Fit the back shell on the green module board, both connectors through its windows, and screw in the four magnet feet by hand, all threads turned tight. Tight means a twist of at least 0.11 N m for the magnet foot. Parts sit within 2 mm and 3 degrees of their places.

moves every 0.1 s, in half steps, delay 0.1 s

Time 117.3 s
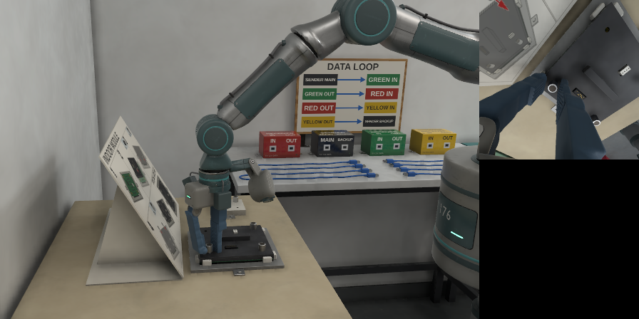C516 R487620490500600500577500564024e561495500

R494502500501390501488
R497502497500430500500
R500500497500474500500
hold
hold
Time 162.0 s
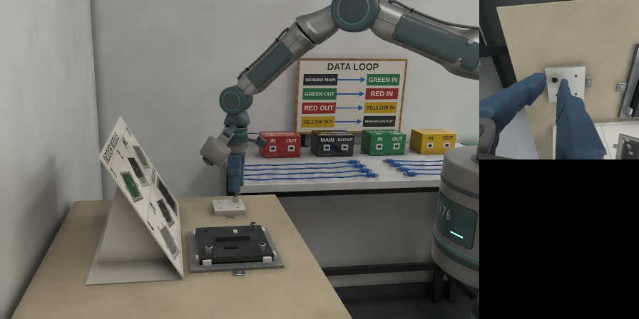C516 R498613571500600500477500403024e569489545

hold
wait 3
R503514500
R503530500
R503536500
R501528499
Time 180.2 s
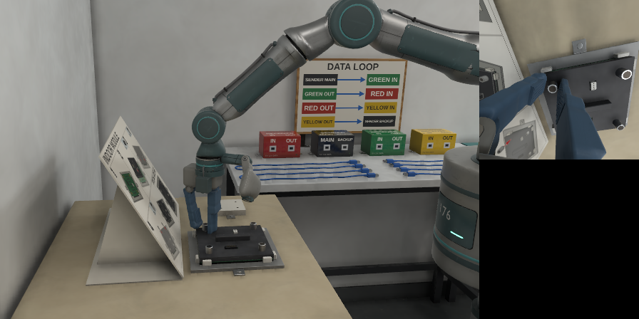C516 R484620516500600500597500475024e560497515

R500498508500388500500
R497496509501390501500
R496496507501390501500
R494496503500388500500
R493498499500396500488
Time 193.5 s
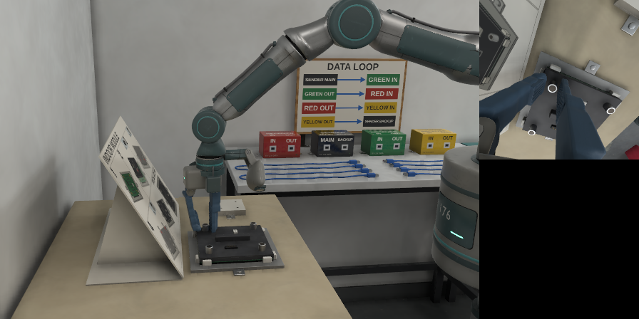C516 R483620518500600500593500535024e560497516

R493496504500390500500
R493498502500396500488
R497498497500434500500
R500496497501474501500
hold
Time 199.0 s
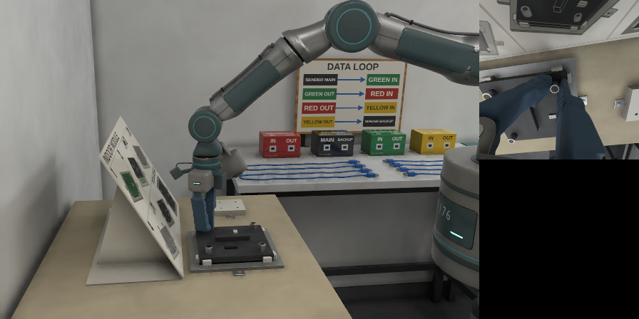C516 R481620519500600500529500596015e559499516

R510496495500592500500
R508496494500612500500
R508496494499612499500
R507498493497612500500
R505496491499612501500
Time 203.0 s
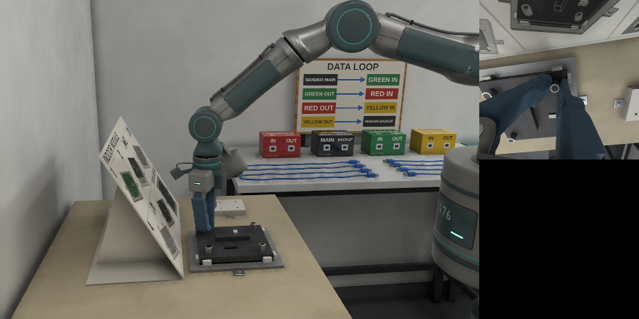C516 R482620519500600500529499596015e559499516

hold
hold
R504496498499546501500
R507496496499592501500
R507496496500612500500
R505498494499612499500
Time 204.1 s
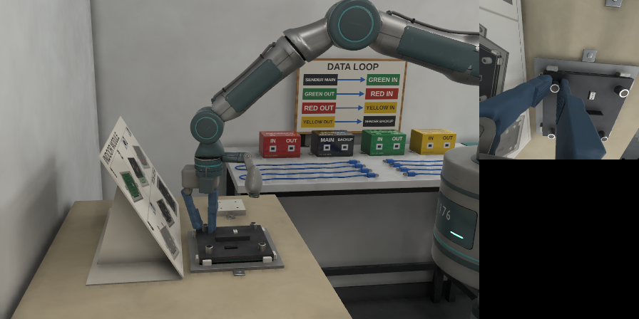C516 R483620517500600501600500492015e560498515

R500496494500612500500
R498496496499612501500
R498498496500612503500
R497498497501612501500
R497496497501612501500
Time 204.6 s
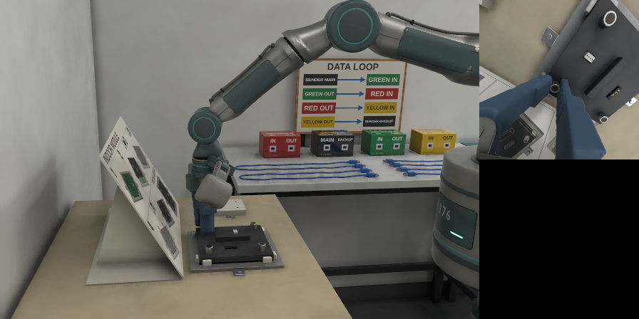C516 R481620515500600500536500407015e559499514

R497496500500612500500
R497496500500604500510
R500496500501566501509
hold
hold
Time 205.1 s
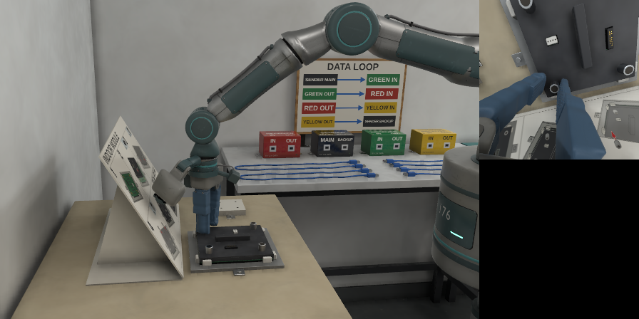C516 R480620515500600500457500410024e559500514

R503498500500492500500
R506498497500454500500
R508498494500414500500
R511498494500392500500
R511498497500388500500
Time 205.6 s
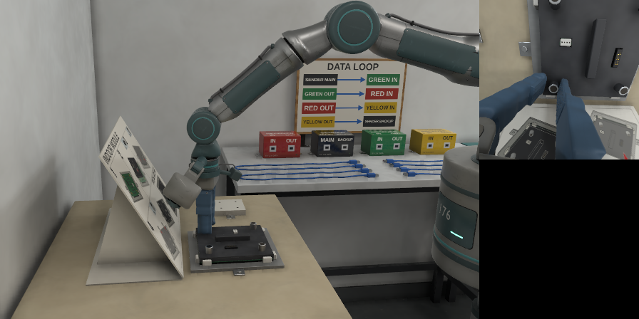C516 R481620515500600500498500400024e559499514

R511496502500388500500
R512496505500388500500
R510496507500388500500
R507496507500388500500
R506498508500388500500
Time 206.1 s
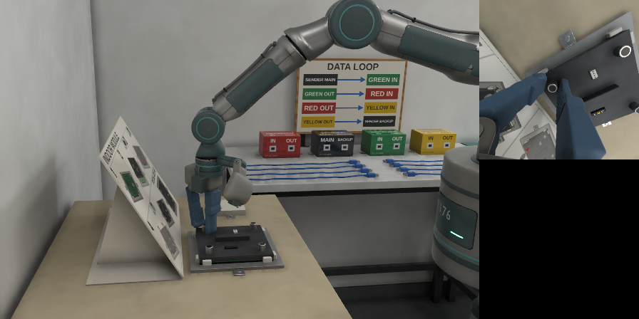C516 R483620516500600500585500447024e560497514

R505498510500388500500
R503498508500388500500
R500496508500388500500
R500498508500388500500
R496498507501390501500
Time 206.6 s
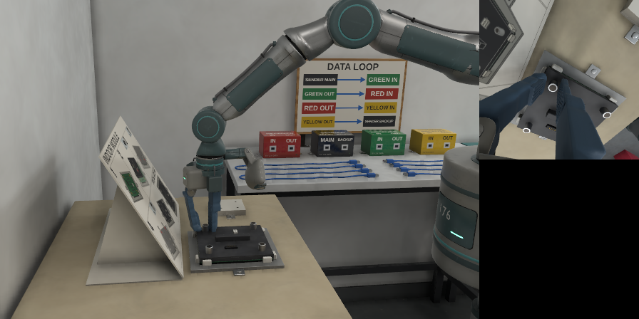C516 R483620518500600499589500545024e560497516

R493496504501390501500
R492498500501396501488
R496498499500434500500
R501496499500474500500
hold
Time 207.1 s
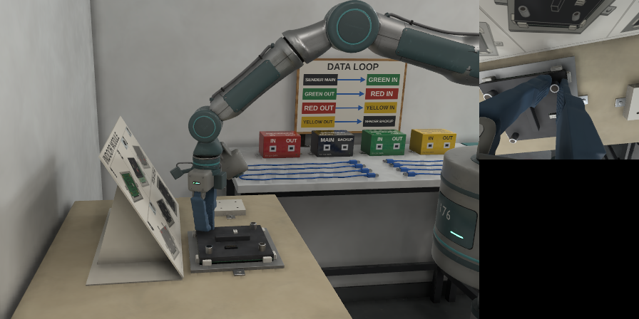C516 R481620519501600500530500595015e559499516

hold
R503496500500502500496
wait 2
R504496498499544501500
R508496497499588501500
R508496494500608500500
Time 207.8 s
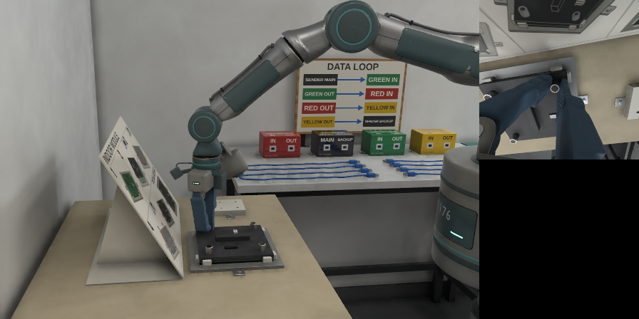C516 R482620519500600500540500592015e559499516

R508496494500610500500
R507496493500608500500
R504496493500608500500
R504498493497608500500
R501498493499608501500
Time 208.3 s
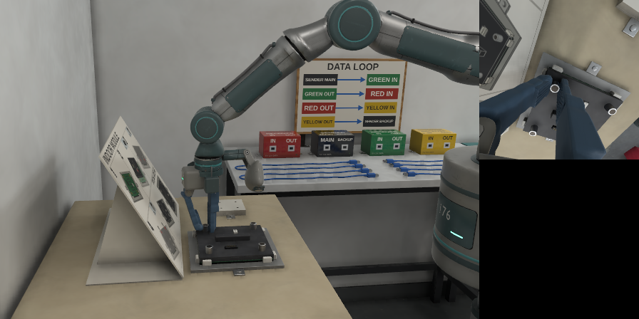C516 R483620517501600501599499517015e560498515

R501498493499608501500
R500496494500608500500
R500496494500608500500
R498496496500608503500
R497498497500608503500
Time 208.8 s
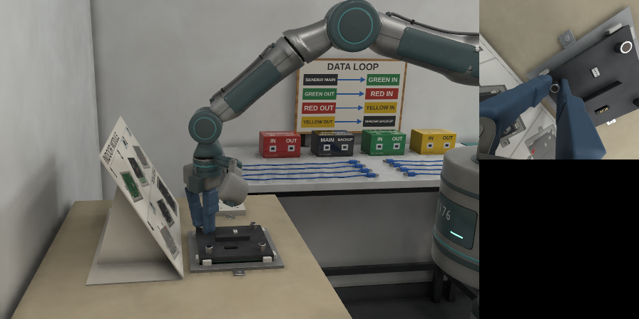C516 R482620516501600500568499427015e559498514

R497498497500600500510
R499498499500564500509
hold
R503498500
R503498500500492500500
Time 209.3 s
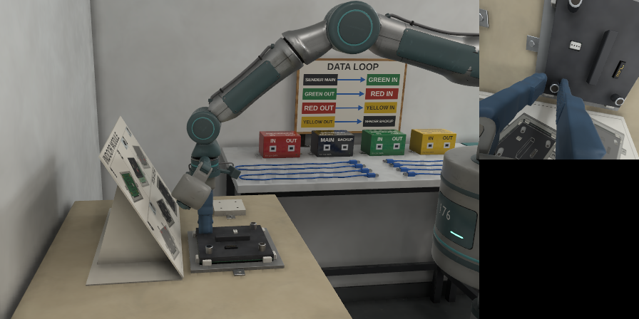C516 R481620515501600500506500400024e559499514

R507496498500454500500
R511496497500410500500
R513498498499388501500
R511496502500384500500
R509496508500384500500
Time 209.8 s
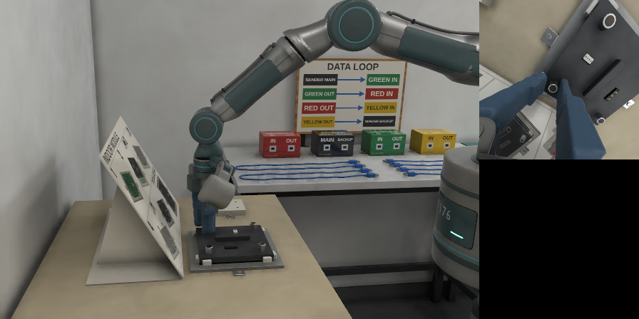C516 R482620515500600500557500418023e560498514

R506496508500384500500
R502498510500384500500
R499498507500392500488
R499498504500432500500
hold
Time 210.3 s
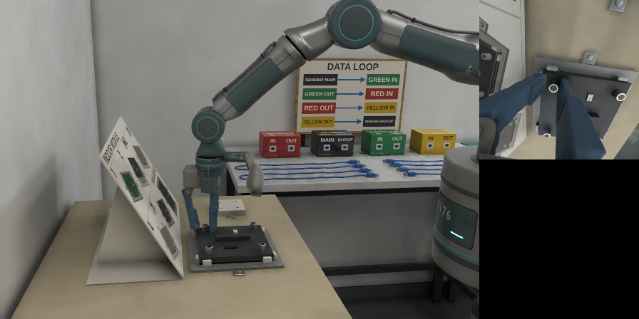C516 R483620517500600500600500508023e560497515

hold
hold
hold
R504496496500532500500
R503496494500566500500
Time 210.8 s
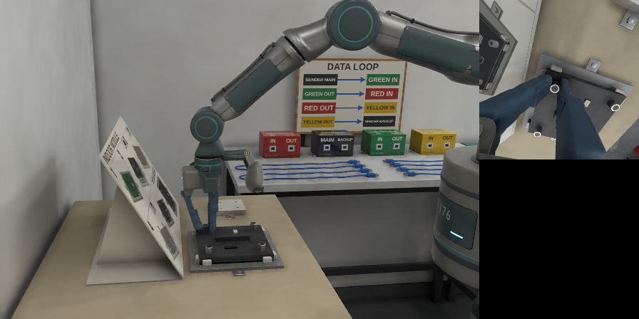C516 R483620517501600500598499518015e560498515

R503496494500582500500
R503496494499582501500
R501496493500582503500
R500498494501578501500
R501500496500550500500
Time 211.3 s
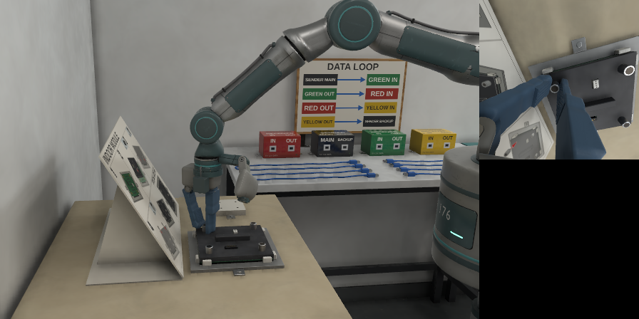C516 R483620516500600500591500459015e560498514

R501502499499518501490
hold
R503502500500500500500
hold
R503502500501502501500
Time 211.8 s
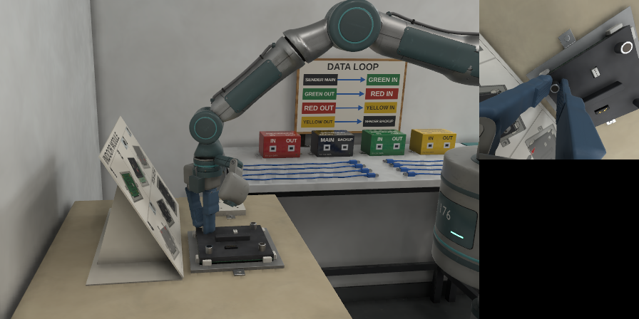C516 R482620516501600499575499434014e559499514

R501502499501514501500
R501502499501528501500
R501502499503534503500
R501502499503536503500
R501502499501538501500
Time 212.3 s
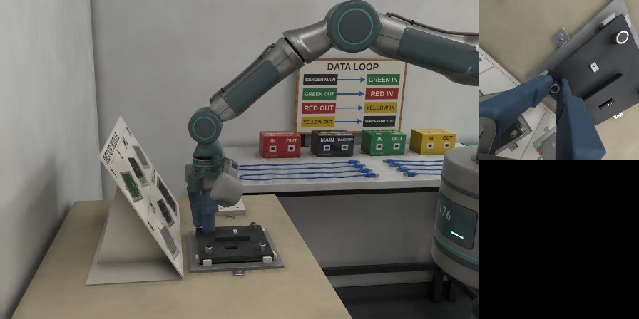C516 R482620516501600499563499423014e559499514

R501502499501538501500
R501502499501538501500
R501502499501536501500
R501502499501530501500
R501502499501524501500
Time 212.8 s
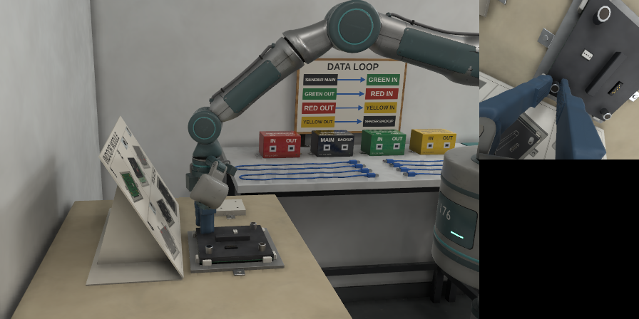C516 R482620515500600500535500406014e559499514

R501502499501518501500
R501502499500514500500
R501502499500510500500
R501502499501508501500
hold
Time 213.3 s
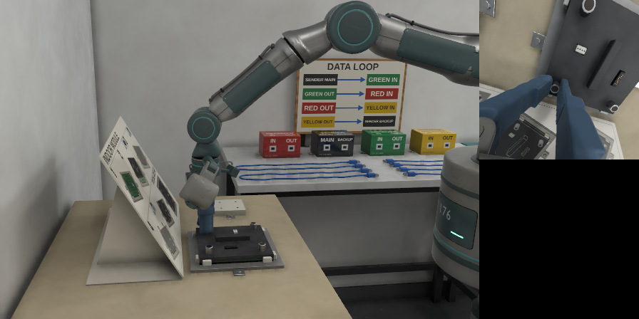C516 R481620515501600499520499402014e559499514

hold
R503502500501508501500
R501502499501516501500
R501502499501520501500
R501502499500518500500
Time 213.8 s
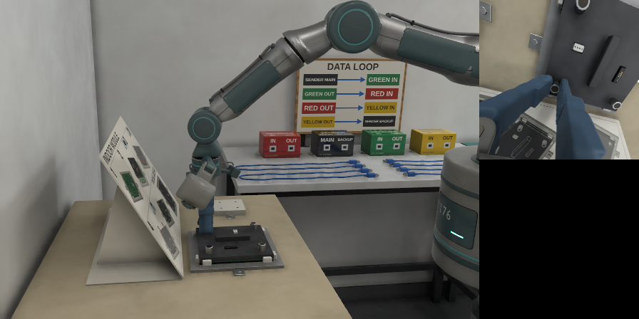C516 R481620515500600500512500401014e559499514

R501504499500514500500
R503504500501510501500
hold
hold
R503500500500502500510
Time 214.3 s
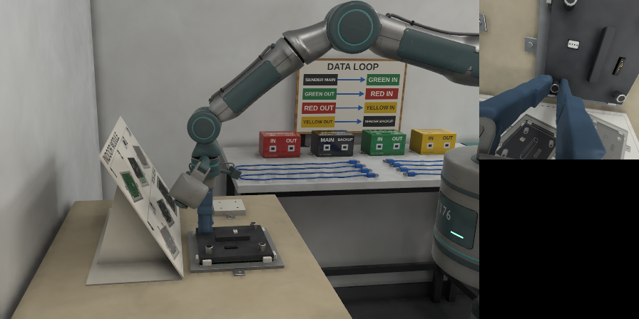C516 R481620515500600500501500400014e559499514

R504498498
R503492497
R504480496
R503460497
R504440498501500501536
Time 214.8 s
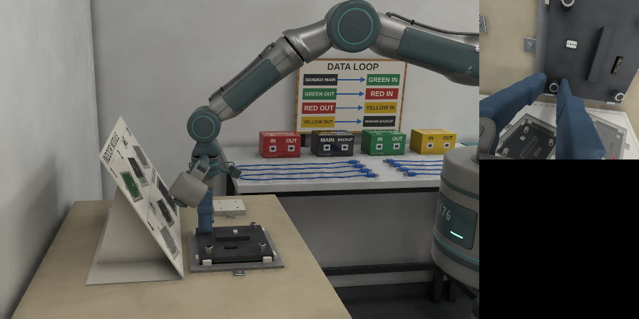C516 R481619515500600500500500400024e559498514

R508422500502500507500
R514414500500500514500
R517412499500500527500
R520414499500500535500
R524414501501500540500
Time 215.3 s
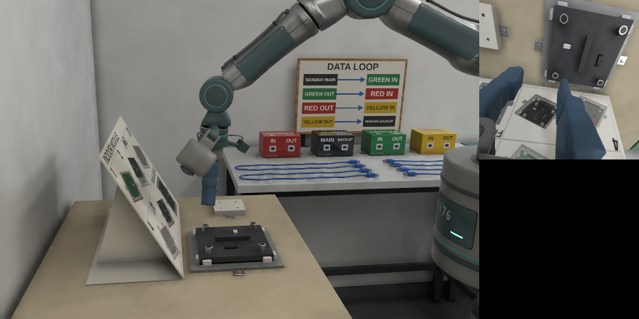C516 R483600515489599500500500400060e568479514

R524414501501500540500
R523418499500500535500
R521422501500500530500
R518434501501500520500
R516446501502500513500
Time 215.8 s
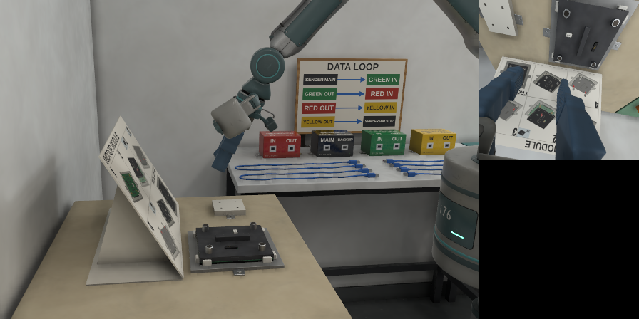C516 R488578515457590500500500400060e587455514

R511464500
R508478500
R506490500500500500500
hold
R503496500
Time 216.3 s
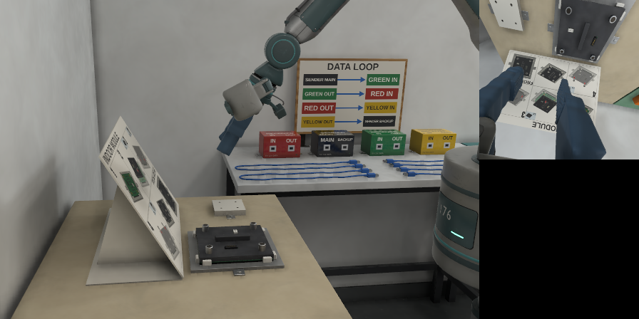C516 R491570515452588501500501400060e593449513

hold
hold
hold
hold
hold
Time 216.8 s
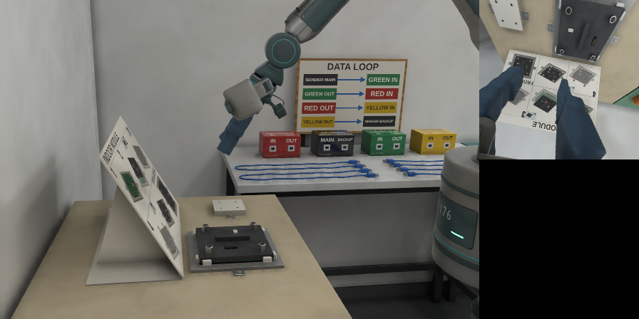C516 R491570515452588501500501400060e594449513

hold
hold
hold
hold
hold
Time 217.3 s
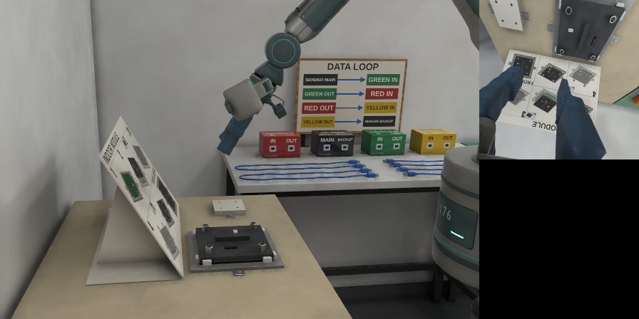C516 R491570515452588501500501400060e594449513

done
